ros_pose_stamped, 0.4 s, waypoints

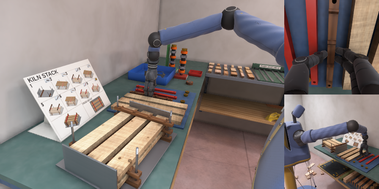R 849 -355 884, 0 1 -100, -25 97 1, 20, tips 0 -24 176, 15 19 178, -15 19 178. Base. Camera 193 617 1372, 55 -74 -39, -79 -61 5
pose: {position: {x: 0.8491, y: -0.3546, z: 0.8841}, orientation: {x: 0.127, y: -0.992, z: -0.005, w: 0.001}}
gripper: {position: 0.0205}
thumb: {thumb_x: 0.0000, thumb_y: -0.0237, thumb_z: 0.1762}
index: {index_x: 0.0152, index_y: 0.0193, index_z: 0.1775}
middle: {middle_x: -0.0152, middle_y: 0.0192, middle_z: 0.1780}
base: {forward: 0.0000, left: 0.0000, turn_left: 0.000}

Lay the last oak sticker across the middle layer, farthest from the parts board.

pose: {position: {x: 0.8485, y: -0.3527, z: 0.8894}, orientation: {x: 0.127, y: -0.992, z: -0.004, w: 0.001}}
gripper: {position: 0.0033}
thumb: {thumb_x: 0.0000, thumb_y: -0.0024, thumb_z: 0.1672}
index: {index_x: 0.0152, index_y: 0.0042, index_z: 0.1715}
middle: {middle_x: -0.0152, middle_y: 0.0025, middle_z: 0.1714}
